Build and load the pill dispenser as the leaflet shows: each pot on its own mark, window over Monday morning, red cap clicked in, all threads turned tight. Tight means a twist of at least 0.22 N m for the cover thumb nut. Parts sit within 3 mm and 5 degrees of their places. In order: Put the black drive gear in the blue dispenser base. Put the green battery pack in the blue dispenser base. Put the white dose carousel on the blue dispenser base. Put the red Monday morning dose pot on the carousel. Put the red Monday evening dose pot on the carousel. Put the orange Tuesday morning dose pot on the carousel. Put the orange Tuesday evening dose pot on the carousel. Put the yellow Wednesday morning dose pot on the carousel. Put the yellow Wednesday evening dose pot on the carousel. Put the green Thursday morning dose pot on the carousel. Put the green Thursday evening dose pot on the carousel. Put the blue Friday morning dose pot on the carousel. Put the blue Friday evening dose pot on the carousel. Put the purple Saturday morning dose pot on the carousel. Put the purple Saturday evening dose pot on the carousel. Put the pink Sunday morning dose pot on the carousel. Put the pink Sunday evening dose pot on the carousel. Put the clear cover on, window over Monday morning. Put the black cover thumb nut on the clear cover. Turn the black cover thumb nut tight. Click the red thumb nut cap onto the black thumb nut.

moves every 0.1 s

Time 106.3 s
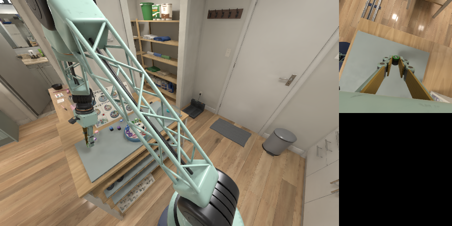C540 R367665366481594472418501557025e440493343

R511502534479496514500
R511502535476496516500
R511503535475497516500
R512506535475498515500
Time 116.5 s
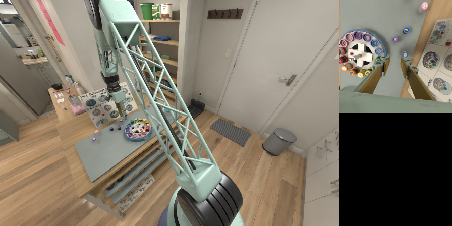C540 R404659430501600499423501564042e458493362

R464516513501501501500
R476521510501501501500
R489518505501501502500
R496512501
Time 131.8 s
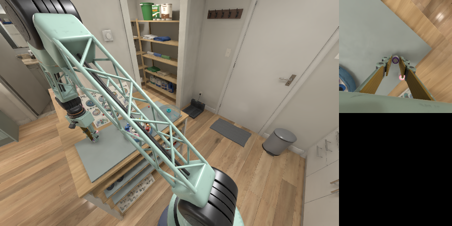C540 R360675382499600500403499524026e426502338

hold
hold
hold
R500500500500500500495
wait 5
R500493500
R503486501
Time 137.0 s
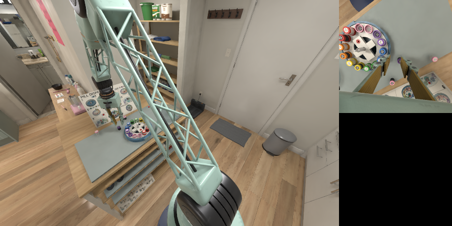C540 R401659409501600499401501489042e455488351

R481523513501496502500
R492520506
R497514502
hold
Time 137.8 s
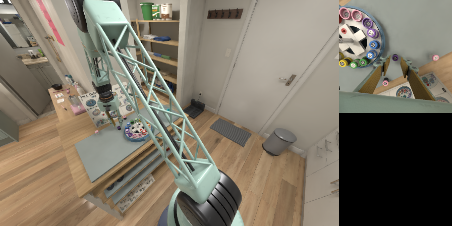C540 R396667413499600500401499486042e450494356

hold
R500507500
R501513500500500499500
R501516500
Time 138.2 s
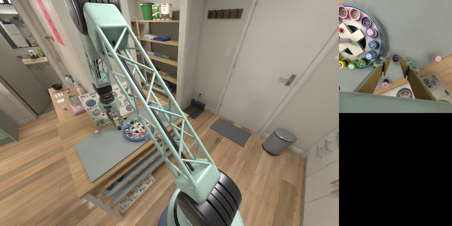C540 R396671413500600500401500485042e449496356

R500514500
R500510500
R499506500
hold
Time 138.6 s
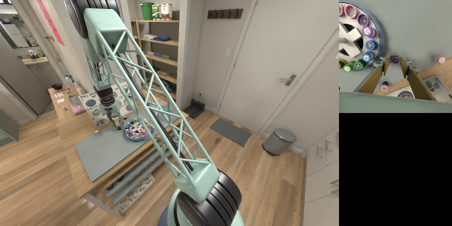C540 R396675413500600500401500485042e447499358

hold
R501500500500500500479
hold
R500501500
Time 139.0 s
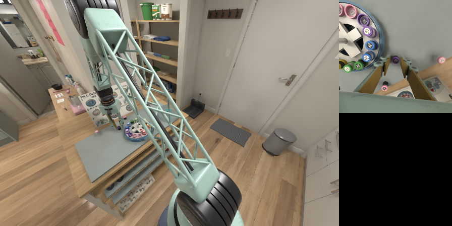C540 R396675413500600500401500485035e447499358

hold
hold
hold
hold
R500500500500500500495
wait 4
R500493500
R501484499
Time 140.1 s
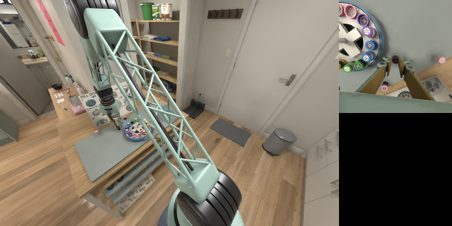C540 R396674413500600500401500485025e447498358

R504469497500498500500
R508460494500496500500
R518458486500494500500
R529465479499493500500
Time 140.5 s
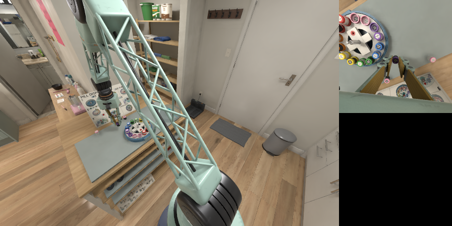C540 R400659410499600501402499480025e455487350

R538478473499493499500
R542490470498493498500
R543501468498493498500
R541507470498493498500
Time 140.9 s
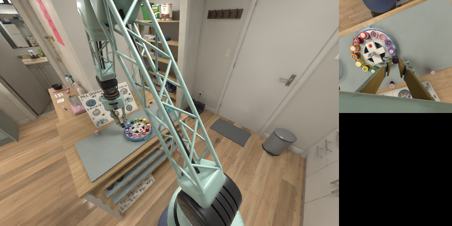C540 R417653397499600501405499470025e466475342

R534512475499495498500
R524515482499497498500
R514515490498498498500
R506512496
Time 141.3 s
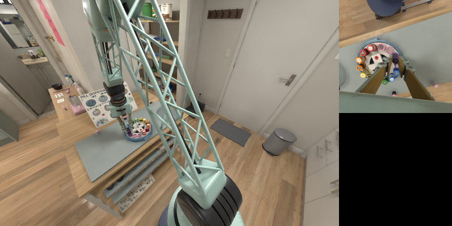C540 R428659389499600501407500464025e469474341

R501507500
hold
hold
hold
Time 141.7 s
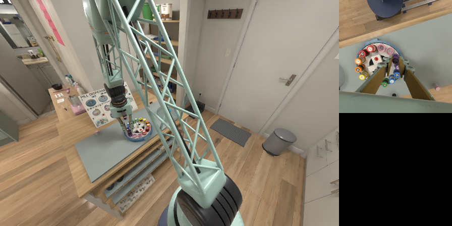C540 R428660389500600500407500464025e468475343

R500504500
R499507500
R499509500
R500508500
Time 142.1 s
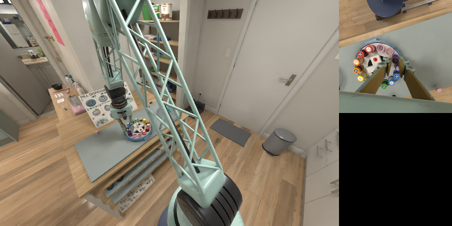C540 R428663389500600500407500464025e466476344

R500507500501500501500
R500506500
R500504500
R500502500500500500511
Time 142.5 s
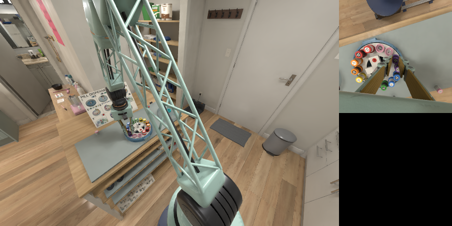C540 R428665389500600500407500464025e465477345

hold
hold
hold
hold
R500493500
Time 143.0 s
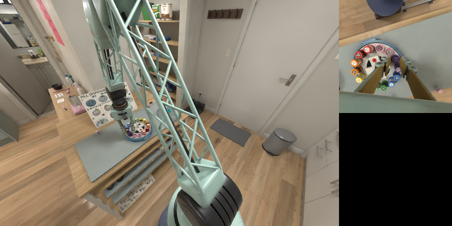C540 R428665389500600500407500464036e465477345

R498486500500501500506
R487481502500503500500
R474483504500506500500
R462489505499511499500
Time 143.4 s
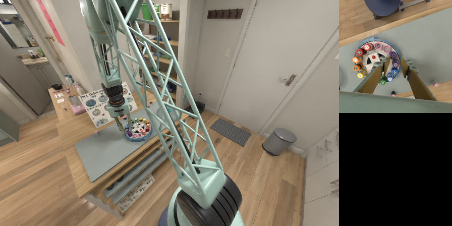C540 R422659389499600501405500469042e466475341

R456495506500516499500
R453501507500519500500
R454503507500519501500
R454504507500519501500
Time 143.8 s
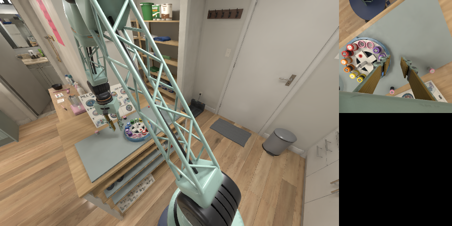C540 R404657392501600500400501494042e455481342

R453506507500519502500
R454506506501518502500
R455506507501518502500
R454507507501519502500
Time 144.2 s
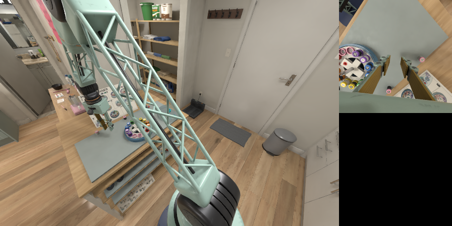C540 R384660396501600500402502521042e445489343

R454508507501519502500
R454508506501518502500
R455508506501517502500
R459509506501513502500
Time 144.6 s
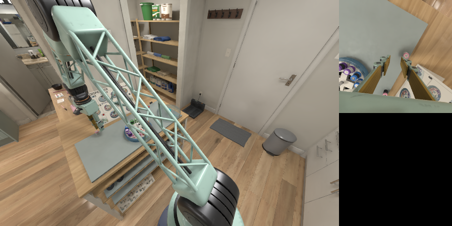C540 R365663398502600500412502547042e433500345

R467509505501507502500
R480510503501503502500
R492510502
R499506501
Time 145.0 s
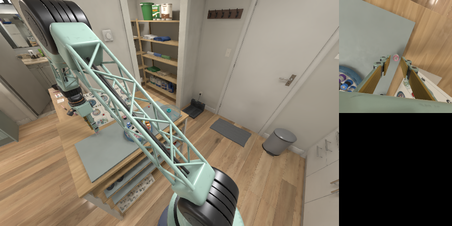C540 R355667400502600500416501554042e427507346

hold
hold
R500507501
R499514501
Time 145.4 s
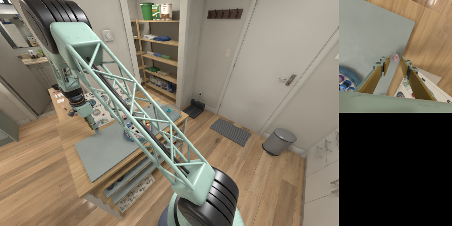C540 R355668400500600500415500553042e427507346

R498517501
R499514500
R500509500
R501506500
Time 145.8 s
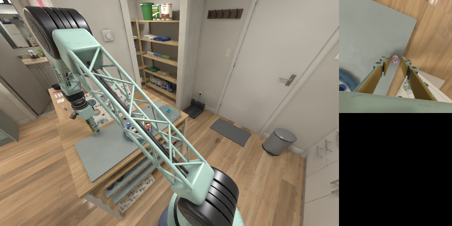C540 R355674400500600500415500553042e425510348

hold
hold
hold
R499500500500500500479
hold
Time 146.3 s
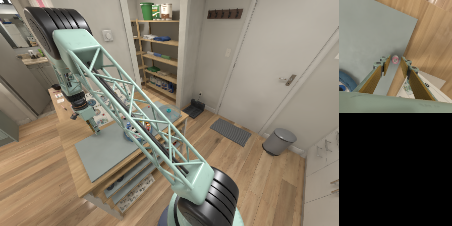C540 R355675400500600500415500553042e425511348

hold
hold
hold
hold
hold
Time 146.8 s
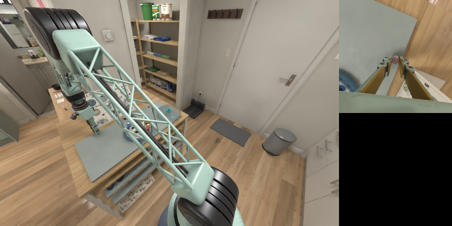C540 R355675400500600500415500553025e425511348

R500500500500500500495
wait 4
R501493500
R504484500
R517476497500504500500
R532474495499508500500
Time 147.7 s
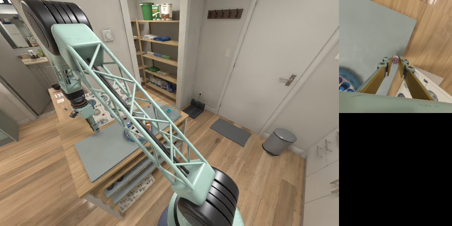C540 R358669400500600501417499555025e429506346

R544477492499513500500
R550481491499517499500
R552486491499519498500
R552487491498520498500
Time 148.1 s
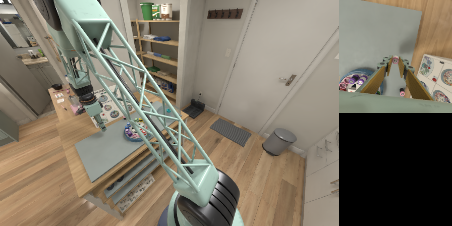C540 R378661396498600502431497573025e442491343

R552489491498520498500
R552490491498520498500
R553491491499520497500
R553491491499520497500
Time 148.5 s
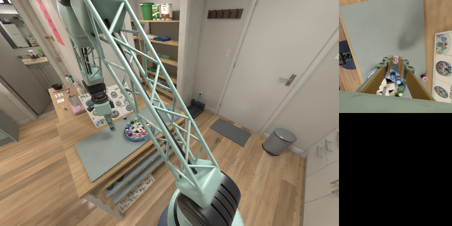C540 R400656392498600501456498590025e456480340

R553493491499519498500
R554495491499519498500
R553498491499519498500
R551502491498518498500
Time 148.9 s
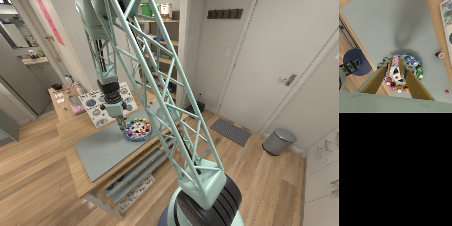C540 R422654388498600501483498599025e469472338

R544509493499513498500
R533514495499508498500
R518515496499504497500
R507513499
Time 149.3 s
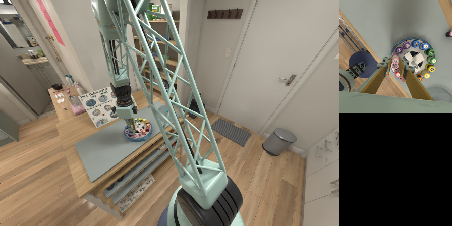C540 R437659385498600500497500600025e474471340

R501508500
hold
hold
hold
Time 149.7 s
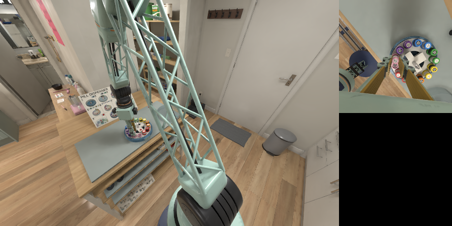C540 R437660386500600500497500600025e472472342

R500504500
R500507500
R500508500
R500507500
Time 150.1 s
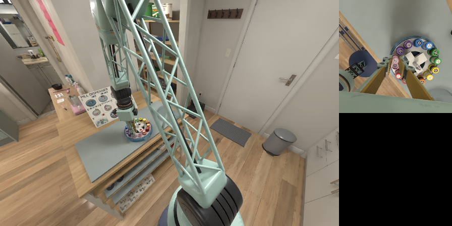C540 R437663385500600500497500600025e471474343

R500506500501500501500
R500506500
R500504499
R500503500500500500511
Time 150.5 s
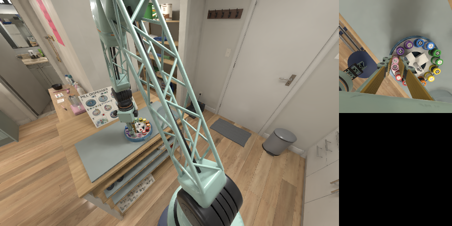C540 R437665385499600501497499600025e470475344

hold
hold
hold
hold
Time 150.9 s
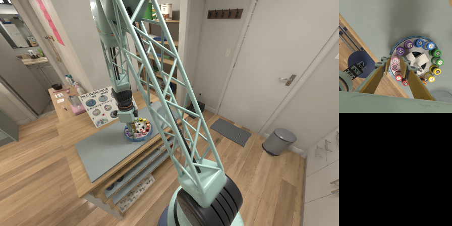C540 R437666385500600500497500600036e470475345

hold
R500499500
R500493500
R498486502500500500506
R492481511
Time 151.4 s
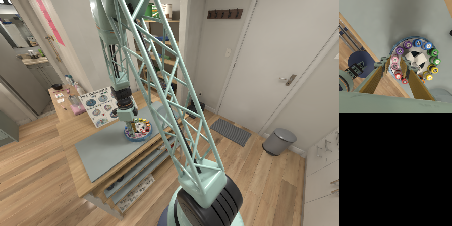C540 R436662386499600501497499600042e471473343

R485481523
R478486535500499500500
R472493543500498500500
R469498547500497500500
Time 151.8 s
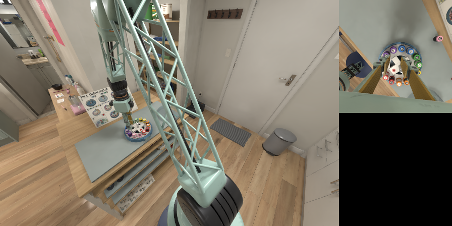C540 R427656402500600500495500600042e471475346

R469501547500497500500
R469503547
R469505547502498501500
R469507547502497501500
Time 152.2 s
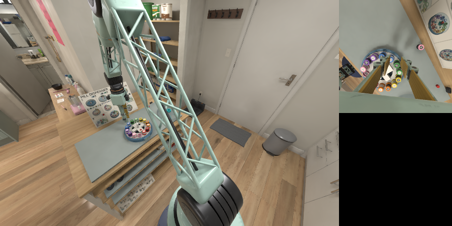C540 R414657421501600498491502600042e464486356

R470507547502497501500
R470510547502498501500
R471512544502498502500
R476515536
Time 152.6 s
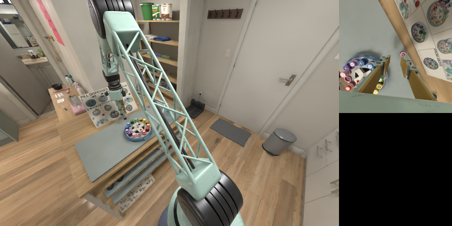C540 R402661440501600498488502599042e457500368

R483517527
R490516515
R496513506
R500507500
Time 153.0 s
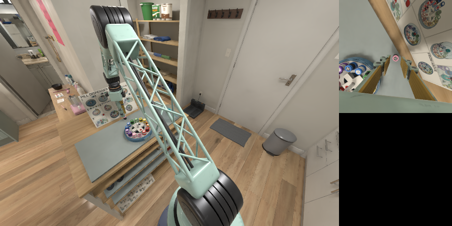C540 R399667446500600499488501599042e453508373

hold
hold
hold
R500507501
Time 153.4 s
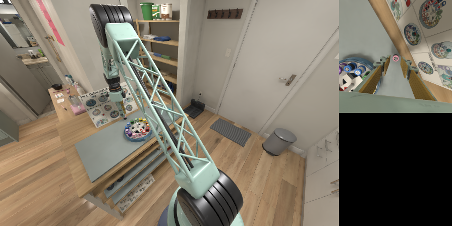C540 R399667446499600500488500599042e454507373

R500514501
R500517501
R500514500
R500508500501499500500
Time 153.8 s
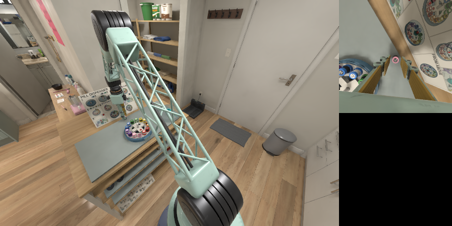C540 R399674446500600500488500599042e452511375

R500505500
R500502499
hold
hold
R500500500500501500479
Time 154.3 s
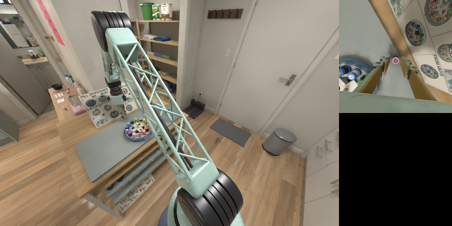C540 R399674446500600500487500599042e452511375

hold
R500501500500500500500
hold
hold
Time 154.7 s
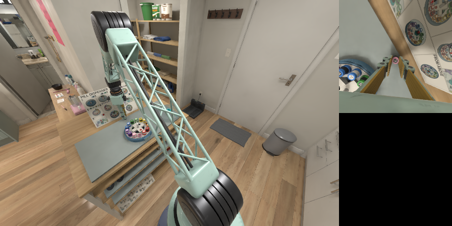C540 R399675446500600500488500599025e452511375

hold
R500500500500500500495
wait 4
R500493500
R501483499
R507469492
R513461484
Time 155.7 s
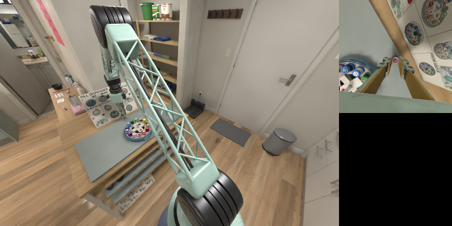C540 R400668444499600501488499599025e454506372

R522461474499499500500
R528467466499498499500
R532474461
R534478458498499498500
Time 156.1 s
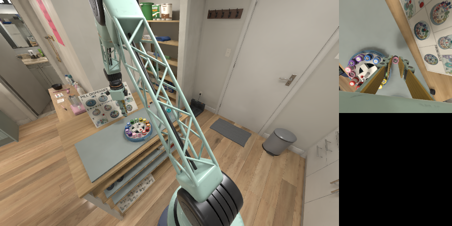C540 R410654431498600503486497599025e464488360

R535482458497498498500
R535485457
R536488457497499498500
R536491456498499498500
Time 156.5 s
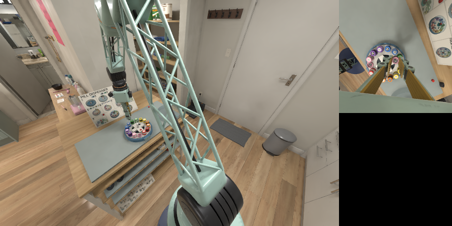C540 R425647413498600502484497599025e474475347

R536495456498498498500
R536500456
R535511458497499498500
R531521462497499498500
